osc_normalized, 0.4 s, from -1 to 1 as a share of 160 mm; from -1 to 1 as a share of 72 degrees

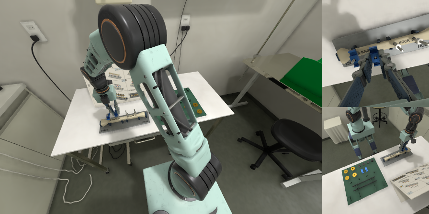R 463 286 891, 1 -1 -100, 0 -100 1, 17. Base. Camera -5 115 1421, 62 -16 -76, -26 -97 0

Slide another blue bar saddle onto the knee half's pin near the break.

[0.000, 0.000, -0.063, 0.000, 0.000, 0.000, 1.00, 0.000, 0.000, 0.000]
